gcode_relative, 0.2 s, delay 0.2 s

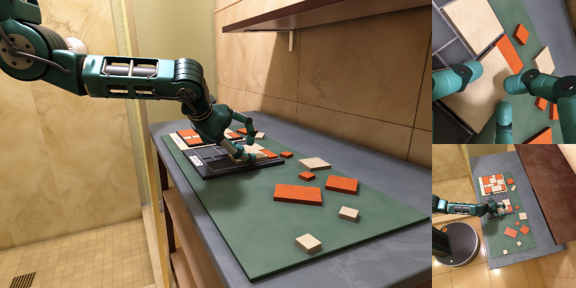R 559 -85 59, 78 -10 -62, 20 -90 40, 34, tips 0 -33 152, 8 4 144, -30 17 153. Base. Camera 212 -599 271, 43 85 -31, 89 -46 -5

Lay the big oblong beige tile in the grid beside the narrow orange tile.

G91 G1 X-0.2 Y0.1 Z-0.4 A0.0 B0.0 C0.0 S18.7
M100 (thumb) 0.0 -0.9 0.4
M100 (index) 1.7 1.1 0.7
M100 (middle) -0.9 0.5 0.4
